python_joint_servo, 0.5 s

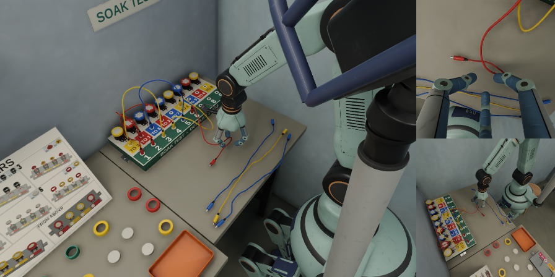R joints 1 3 127 0 38 101, 340 -7 72, 2 0 -100, -21 -98 0, 37, tips 0 -27 147, 22 12 147, -23 13 147. Torso joints 169. Base. Camera -1 489 781, 43 -49 -76, -77 -64 -3
arm.servo_j([0.019, 0.052, 2.220, 0.003, 0.660, 1.764])
arm.gripper.move(0.037)
arm.move_thumb(0.000, -0.027, 0.147)
arm.move_index(0.022, 0.012, 0.147)
arm.move_middle(-0.023, 0.013, 0.147)
torso.move(0.169)
base.move(0.000, 0.000, 0.000)

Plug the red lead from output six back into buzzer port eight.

arm.servo_j([-0.005, 0.062, 2.211, 0.002, 0.653, 1.413])
arm.gripper.move(0.036)
arm.move_middle(-0.023, 0.013, 0.146)
